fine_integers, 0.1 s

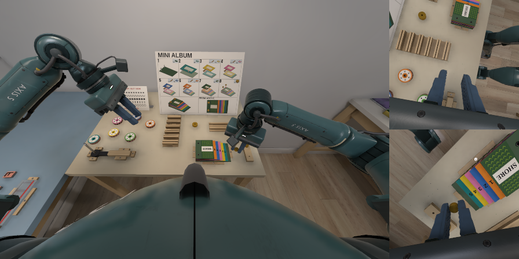R 367 -159 876, 0 0 -100, 50 87 0, 15. L 405 191 1003, 0 -43 -90, -100 0 0, 26. Base. Head 0 50. Camera 106 0 1294, 64 0 -77, 0 -100 0
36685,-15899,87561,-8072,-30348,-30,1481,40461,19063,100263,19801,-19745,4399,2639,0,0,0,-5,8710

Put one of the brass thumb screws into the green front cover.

36687,-10804,87561,-8081,-30342,-101,936,40456,19061,100245,19797,-19742,4406,2639,-1,-3,-1,22,8701
